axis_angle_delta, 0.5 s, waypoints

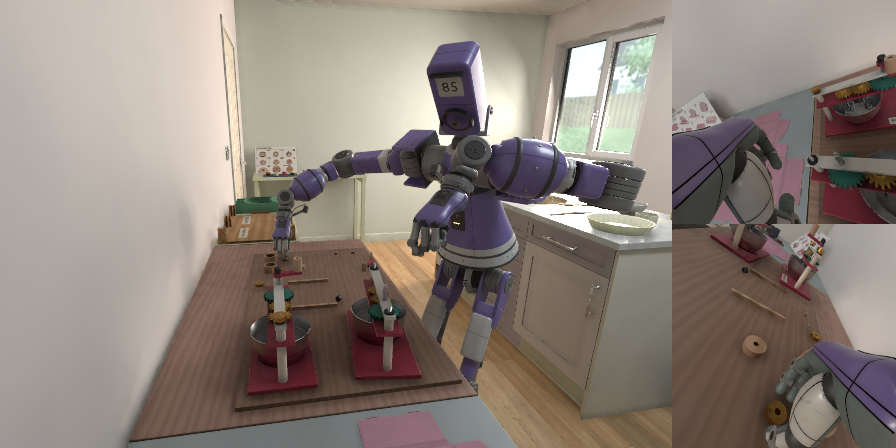R 411 -504 36, 0 1 -100, 72 69 1, 37, tips 15 21 124, 24 73 125, 6 73 125, -10 40 66. L 532 223 273, 0 0 -100, -100 -1 0, 19, tips 16 -23 107, 17 -71 108, 6 -44 74, -10 -40 66. Base. Camera 1139 632 542, -63 -73 -28, -75 66 0

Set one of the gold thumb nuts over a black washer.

right position: 0.0 0.0 -0.8; rotation: -0.88 -0.22 -0.42 0.1; gripper: 2.9; thumb: 0.0 0.4 0.0; index: 0.0 -0.4 0.0; middle: 0.0 -0.4 0.0; ring: 0.0 0.0 0.0
left position: 0.0 0.0 0.0; gripper: 1.9; thumb: 0.0 0.0 0.0; index: 0.1 0.0 0.0; middle: 0.0 0.0 -0.1; ring: 0.0 0.0 0.0
base: 0.0 0.0 0.0
